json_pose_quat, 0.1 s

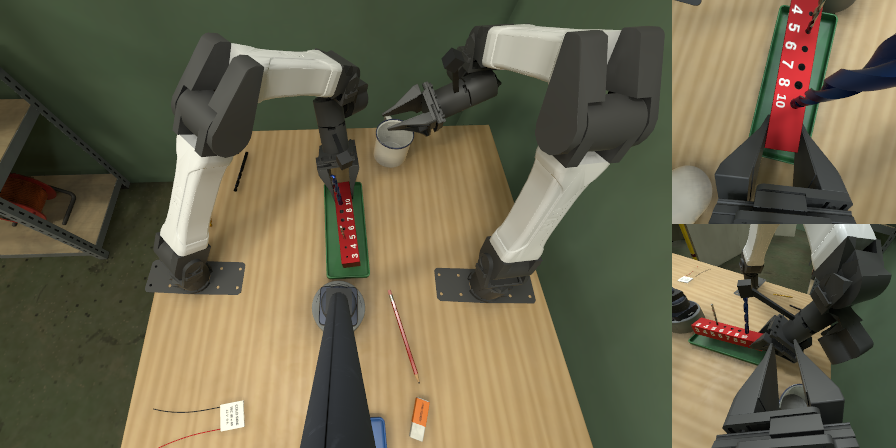R 323 -89 189, -23 90 -38, 86 37 35, 26. L 240 -3 49, -49 -18 -85, -12 98 -14, 36. Camera -99 2 623, 42 1 -91, 3 -100 0
{"right": {"position": [0.323, -0.089, 0.189], "rotation": [0.367, -0.372, -0.743, -0.420], "gripper": 0.026}, "left": {"position": [0.240, -0.003, 0.049], "rotation": [0.259, 0.042, -0.961, 0.083], "gripper": 0.036}}

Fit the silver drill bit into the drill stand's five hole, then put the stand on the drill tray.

{"right": {"rotation": [0.367, -0.372, -0.742, -0.419]}, "left": {"position": [0.242, -0.004, 0.049], "rotation": [0.257, 0.042, -0.962, 0.081], "gripper": 0.026}}
